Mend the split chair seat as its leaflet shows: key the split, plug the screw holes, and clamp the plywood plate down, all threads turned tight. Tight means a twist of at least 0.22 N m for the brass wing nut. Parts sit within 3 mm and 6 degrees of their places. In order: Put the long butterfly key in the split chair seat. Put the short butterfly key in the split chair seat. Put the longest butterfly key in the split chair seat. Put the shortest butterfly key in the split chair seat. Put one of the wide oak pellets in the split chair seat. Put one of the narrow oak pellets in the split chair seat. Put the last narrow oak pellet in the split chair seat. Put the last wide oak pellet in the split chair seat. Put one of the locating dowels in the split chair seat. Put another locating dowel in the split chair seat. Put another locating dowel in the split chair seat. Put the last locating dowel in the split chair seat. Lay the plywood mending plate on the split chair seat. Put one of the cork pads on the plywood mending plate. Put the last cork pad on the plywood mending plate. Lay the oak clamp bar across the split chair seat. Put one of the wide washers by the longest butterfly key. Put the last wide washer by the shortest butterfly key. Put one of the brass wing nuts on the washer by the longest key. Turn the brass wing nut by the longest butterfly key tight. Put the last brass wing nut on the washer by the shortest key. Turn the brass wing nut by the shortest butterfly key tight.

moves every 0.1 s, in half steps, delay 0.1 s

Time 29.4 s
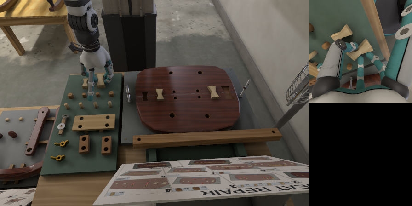C553 R449641386500600500599500517031t500476646i613464629m514519646r487519647l388463630e452478399

Rt500501500m499499500r501498499l499500499
Rt500504500m497497500r503495499
hold
R498500501t500504500m497496500r503496500
Rt500504500m497496500r503496500
Rt500499500m497496500r503496500
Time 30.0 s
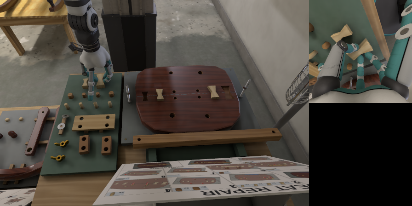C553 R449642386500600500599500517022t500480646i613464629m511516647r489515646l389464631e452478399

Rt500503498i499500501m499497498r501498498
Rt500508496i496501504m498495496r502495496l501500501
Rt500512494i494502505m497494495r503494495l505502504
Ri494502505l507502506
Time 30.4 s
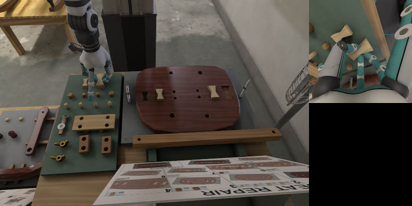C553 R449642386500600500599500517018t500481646i612464630m509514646r491513646l390464631e452478399

Ri494502505m498493497l506502505
Ri494502505r501493497l506502505
R501496502i494502504m499493498
R501482502i494502504
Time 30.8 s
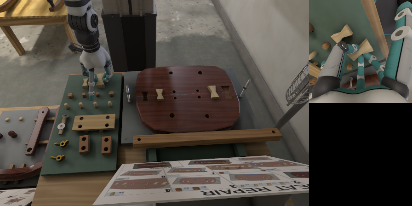C553 R449642386500600500599500517016t500482646i604466636m508514645r492513645l397466638e452478399

R501462502i494502504m500493497
R510438500i493502504r500493498
R523422498i493502504l501500501
R545420494
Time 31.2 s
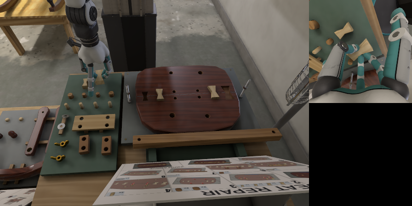C553 R450634386500600500599500517016t500482646i596469642m508513645r492513645l399467640e454471404

R567430490i496502502m501493497r500493497
R594446485500502500500
R611460482
R621476482502502499500
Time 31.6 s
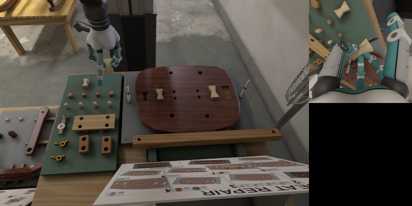C553 R464619383499600500599501517016t500482646i591471644m508513645r492512645l402468641e467459414

R627488481502504499500
R629494479500504497500i499500501r499492497
R630498481500504497500
R630500481500504497500
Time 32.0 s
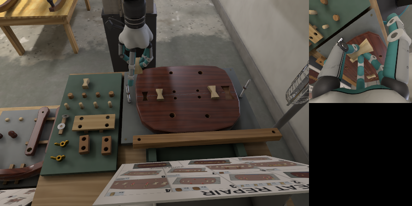C553 R492616379499600500599501514016t500482646i590471645m508513645r492512645l402468641e483458416

R629500479500504497500i499500500m502492498r498492497
R629500479500506497500
R629500479
R629500479499504498500
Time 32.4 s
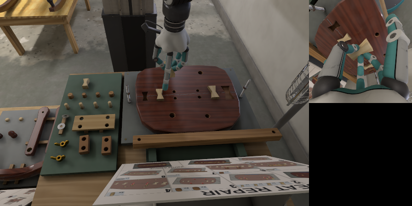C553 R520616375499600501599501511016t500482646i589471645m509513645r492512645l402468641e498463416

R629502479499504498500
R627508481500504497500
R625516480
R611526482
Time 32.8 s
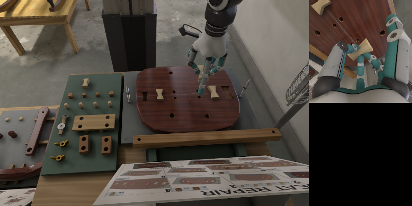C553 R548617370499600501600501508016t500482646i589471645m509513645r492512645l402468641e512471416

R594536485499502498500
R566544491t500511494m503492497r497492497
R541546495
R520540497
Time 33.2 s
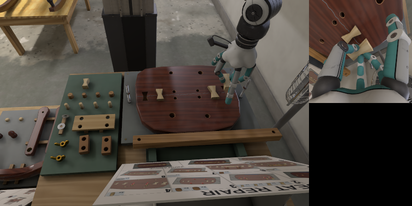C553 R569625367499600501600501507016t500482646i589471645m509513645r492512645l402468641e524484414

R507530500
R498514501m504493498r497493498
hold
hold
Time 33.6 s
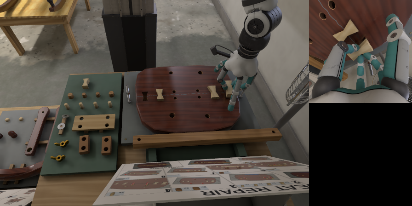C553 R573632366500600501600500507016t500482646i589471645m509513645r491512645l402468641e527490413

hold
R498498501
hold
R498502501500498503500
R499506498501496504500
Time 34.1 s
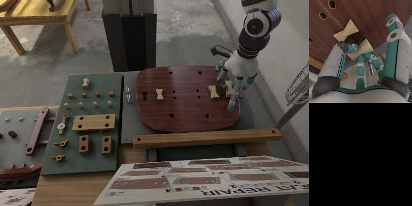C553 R572632366500600501600500507016t500482646i589471645m509513645r491512645l402468641e527490412

R500508500500496503500
R500508500
R498508501
R498510501
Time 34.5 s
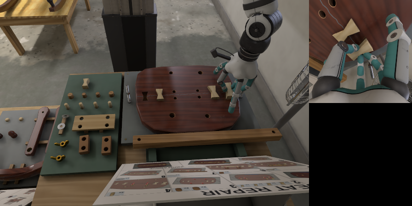C553 R573634366498600500600502509016t500482646i589471645m509513645r491512645l402468641e528492412

R498510501
R498508501
hold
R498498501
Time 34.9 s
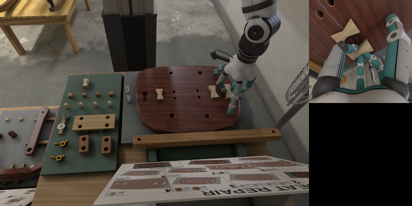C553 R573636366498600500600502509016t500482646i589471645m509513645r492512645l402468641e528494412

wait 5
Rt500506497m502497499r498497499
Rt500501500m500499500r500499500l499500500
Rt500499500m501500500r499500500
Rm501500500r499500500
Rt500499500m501501500r498501500
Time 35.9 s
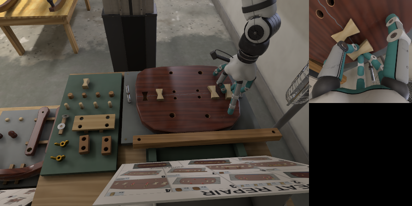C553 R573635366498600500600502509018t500481646i589471645m509514645r492513645l402468641e528494412

R497498502t500499500m502501500l501500501
Rt500498500m502502500r498501500
Rm502501500r498501500l501500501
hold
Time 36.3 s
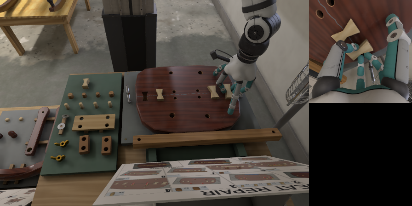C553 R573636366498600500600502509021t500479646i589471645m510515645r490514645l402468641e528494412

hold
R497490502l499500499
R497474502r501500500
R488458504i508497496m501501500r499502500l494498496
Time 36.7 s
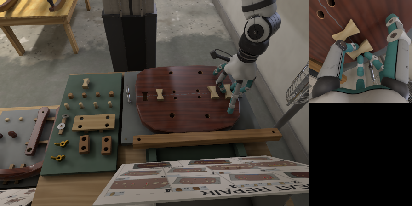C553 R573634366498600500600502509023t500478646i589471645m511516645r489515645l404469643e528493412

R469448505i513496492m501502501r498503501l488496492
R442448508i513496492m501502501l490497493
R412454513i513496491m501501501l489497491
R392464515i510497493l493498494
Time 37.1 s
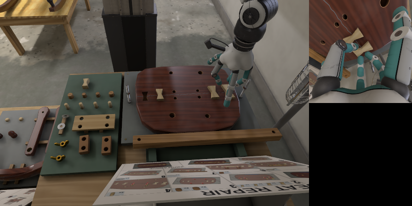C553 R564624367498600500600502509027t500478646i602467638m512517646r488517646l396466637e523483414

R380474516i508497493l493498494
R376484517i505498495l496499497
R373490517l496499496
R373494517i502499498
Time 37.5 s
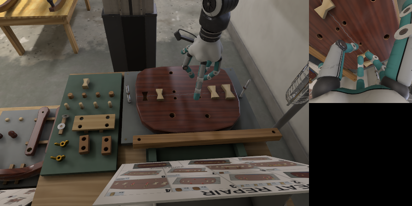C553 R538619370498600500600502509027t500478646i611464630m513517646r488517646l390464631e510471414

R374496518500500500500l498499498
R374496518
R373498517
R373498517
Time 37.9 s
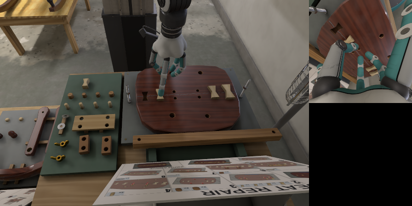C553 R511619373499600500600501509027t500478646i612463629m513517646r488517646l387463629e496464413

R374498518500500500500
R374498518
R373500517
R373502517
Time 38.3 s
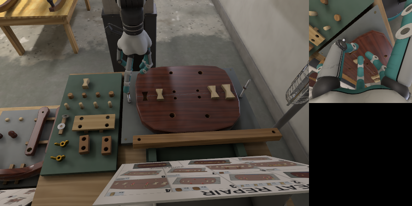C553 R484619376500600500600500509027t500478646i612463629m513517646r488517646l387463629e481461412

R375504516
R375510516500500500500
R376516517
R385524516
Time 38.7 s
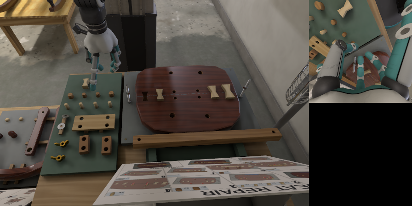C553 R457621380501600500600499509027t500478646i612463629m513517646r488517646l387463629e464461412

R401532514
R423538510
R445542506
R467540502
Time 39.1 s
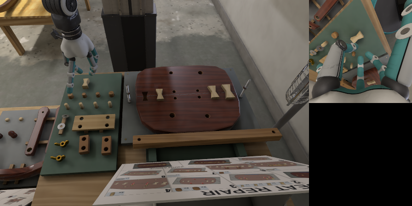C553 R437628382501600500600499509027t500478646i612463629m513517646r488517646l387463629e449467410

R485532503
R495520504
hold
hold
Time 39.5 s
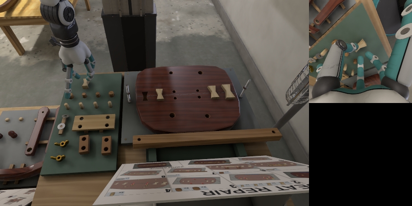C553 R434634382500600500600500509027t500478646i612463629m513517646r488517646l387463629e444473406

hold
R500508500
R499518498
R499526498
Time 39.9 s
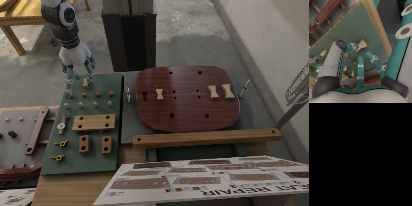C553 R434636382500600500600500509027t500478646i612463629m513517646r488517646l387463629e444474405

R499526498
R501522502498502501500
R501514502
R500506503
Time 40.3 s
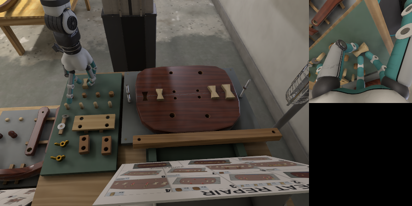C553 R434641382499600500600501508027t500478646i612463629m513517646r488517646l387463629e443478402

hold
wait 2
Rt500502500m498497500r501498500
Rt500504500m497496500r502497500
Rm497496500r502497500
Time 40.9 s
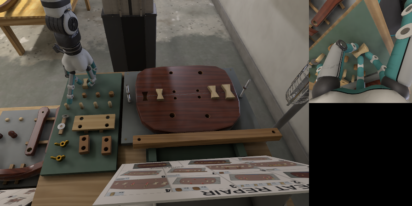C553 R434642382499600500600501508025t500479646i612463629m512516647r488517646l387463629e442479401

Rt500504500m497496500r503496500
Rt500504500m497496500
Rt500504500m497496500r503496500
Rm497495499r503496500
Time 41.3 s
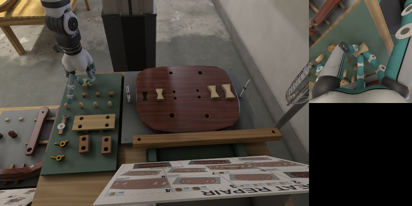C553 R434642382499600500600501508015t500484646i612463629m508512647r491513647l387463629e442479401

Rt500501500m499498499r500499500
Rt500504497i499501501m498496497r501497497l501500501
Rt500509495i497501503m496493496r503495496l505501504
Rt500511494i494502505m495492495r505493495l506502505
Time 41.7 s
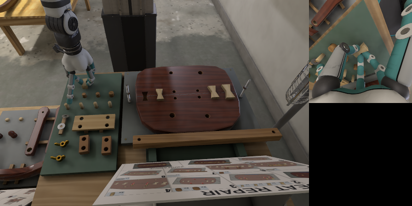C553 R434642382499600500600501508012t500485646i612464629m507510647r492511646l388463630e442479401

Ri494502505r504493496l506502505
Ri494502505l506502505
Ri494502505m497492495l506502505
Ri494502504l506502504
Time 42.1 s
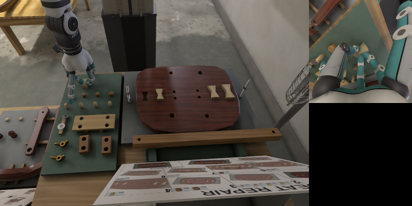C553 R434642382499600500600501508010t500486646i605466635m506510646r493511645l395466636e442479401

Ri494502504l506502504
R501490502i494502504r502494497l506502504
R501474502i493502504l507502504
R501452502i493502504m498492496r502493497
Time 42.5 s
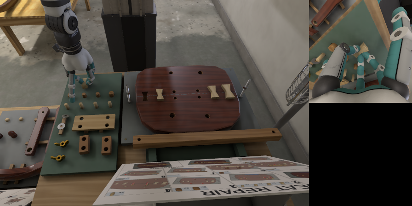C553 R434640382499600500600501508010t500486646i598468640m506510646r493511645l403468641e443479402

R506430501500504500500i493502504
R513418498499520498500i495502503l503501502
R524418495499540498500
R531430492502554499500
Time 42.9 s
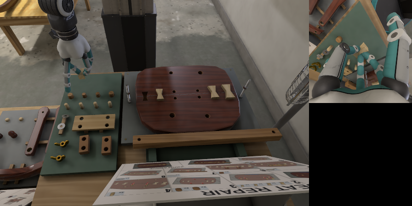C553 R436625381500600499600500498010t500486646i590471645m506510646r493510646l408470644e447467410

R538444487502564499500
R544460485502570499500
R547474486500570500500t500510494l499500499
R547484486500570500500
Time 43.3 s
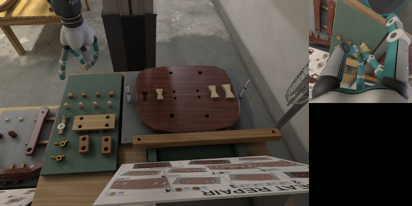C553 R445614378499600500587500451010t500486646i589471645m506510646r493510646l409470645e455459417

R544490485499572498500
R542496486499572498500m499491496l502501501
R540498487499572498500
R540498487499570498500
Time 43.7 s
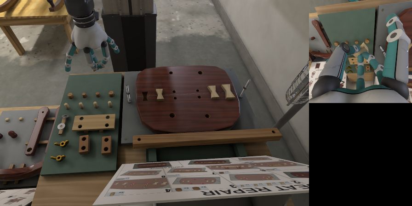C553 R455613375499600500550500414010t500486646i589471645m506510646r493510646l409470645e461457417

R540498487499570498500
R540500487502572499500
R538500487502572499500r501493496l501500500
R538498487499570498500
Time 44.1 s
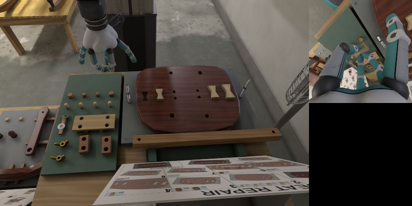C553 R464613371499600501499501400009t500485646i589471645m506509646r493510646l410471645e466458415

R540498487499570498500
R542498486499572498500
R541498485499572498500
R542500486500570500500
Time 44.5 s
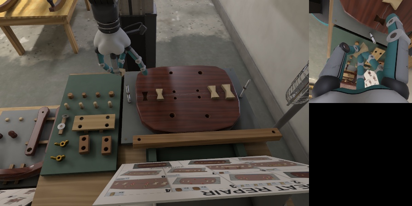C553 R473613368500600500448500414009t500485646i589471645m506509646r493510645l411471645e471459414

R545502487500570500500t500511494m500491496r500493497
R548506484499570498500
R551514482499570498500
R550528483499566498500
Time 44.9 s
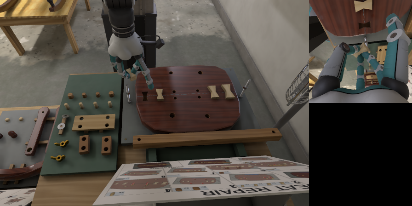C553 R483614365500600500412500452009t500485646i589471645m506509646r493510645l411471645e477461412

R547542486499560498500
R536552488499548498500
R521556492499530498500
R510550497499514498500
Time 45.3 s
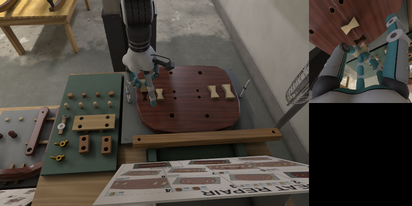C553 R493624361500600500400500490009t500485646i589471645m506509646r493510645l411471645e483468405

R503536500
R498520501
R497508502500500500500
hold
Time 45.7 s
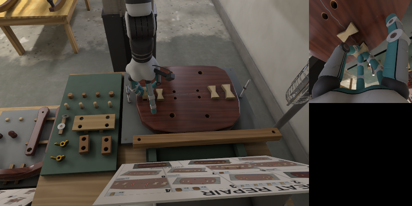C553 R494631361500600500400500494009t500485646i589471645m506509646r493510645l411471645e485475400

Rm501491496r499493498
hold
hold
hold
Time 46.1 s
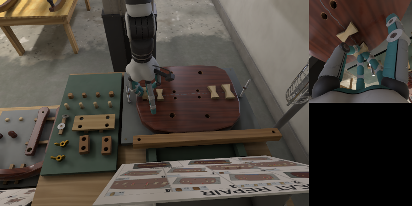C553 R494631361500600500400500494010t500485646i589471645m507509646r493510646l411471645e485475400

R497498502
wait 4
R496504501499502498500
R496508501499504498500
R497510502
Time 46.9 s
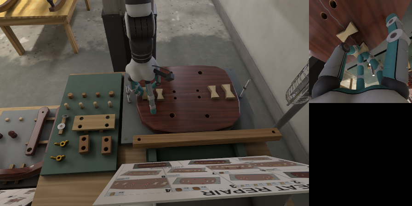C553 R493632361501600500400501495010t500485646i589471645m507509646r493510646l411471645e485475400

R498510501
R498510501
R498508501
R498508501
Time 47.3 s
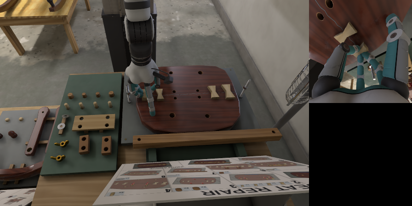C553 R493634361501600500400501496010t500485646i589471645m507509646r493510646l411471645e485477398

R497506502
Rt500512493m502491497r498493497
R498498501
hold
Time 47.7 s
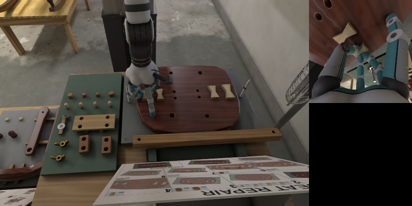C553 R493635361501600499400501496009t500485646i589471645m507509646r493510646l411471645e485478398

hold
hold
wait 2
R498500504t500507497m501496499r499496499
Rt500501500m500499500r500499500
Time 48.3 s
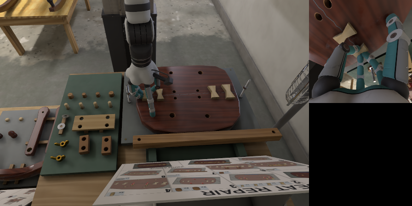C553 R493635360501600499400501496010t500485646i589471645m507509646r492510645l411471645e485478398

Rt500499500m500501500r500501500
Rm501501500r499501500
Rt500499499
Rm502501500r499501500
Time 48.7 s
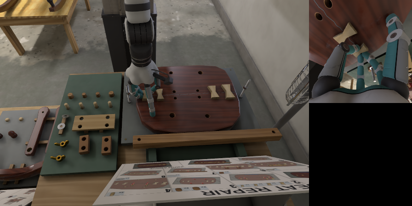C553 R493635361501600499400501496012t500484646i589471645m507510646r492512646l411471645e485478398

Rt500495500m504504500r497503500
Rt500494500i511496494m507508500r495506500l489496494
Rt500493501i515495491m507509501r494507501l484495491
Rt500494501i517494488r497504501l482495489
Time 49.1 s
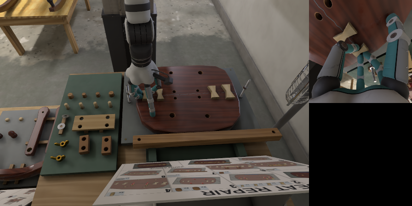C553 R493636361501600499400501496020t500480646i592470644m510513646r490514645l409470644e485478398

Ri512496491m502503501l488496491
Rt500499501i510497492r499502501l491497492
R498492501t500505498i504499497m498498499r501498499l496499496
R498478501t500509496i497501502m496495497r504495497l503501502
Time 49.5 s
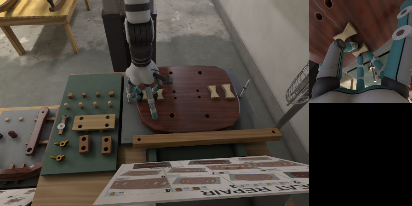C553 R493635361501600499400501496030t500475646i610464631m514518646r487517646l391464632e485478398

R494456502t500511495i494502505m494493496r505493496l506502505
R491432504500498500500t500507497i494502505l506502505
R478422507500496500500t500495504i505498496m503503503r497504503l495498496
R458428511500492500500t500495503i505498496m503503502r498503502l494498495
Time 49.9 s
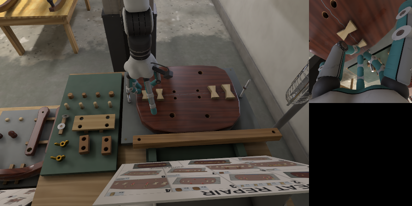C553 R493627361501600499400501496013t500486642i606465635m509512643r491512643l394466635e484471403

R436448518503488500500t500494503i505498495m504505503r496505503l494498495
R413472524503484500500
R403496527501482502500t500498501i502500498m501502501
R409510525501482502500
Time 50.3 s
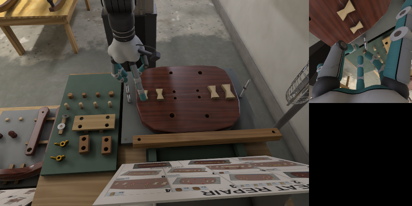C553 R480615364501600500401501487025t500480646i610464632m512517646r488516646l387463629e475462410

R424528521501482502500i503499498
R445554516498484501500
R466570511498490501500i502499498
R482568506501494502500
